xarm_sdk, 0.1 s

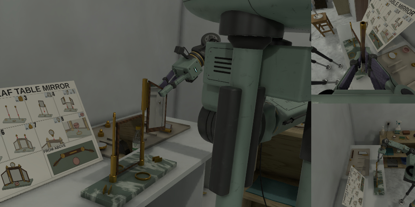R 586 -88 260, 3 79 -62, 100 -3 0, 7. Base. Camera -202 530 428, 78 -59 -21, -59 -81 5
arm.set_servo_cartesian([586.1, -88.0, 259.9, 179.7, -52.0, 88.3])
arm.set_gripper_position(52)
base.move(0.0, 0.0, 0.0)

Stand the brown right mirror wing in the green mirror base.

arm.set_servo_cartesian([586.1, -88.0, 253.9, 179.7, -52.1, 88.3])
arm.set_gripper_position(0)
base.move(0.0, -0.2, 0.0)
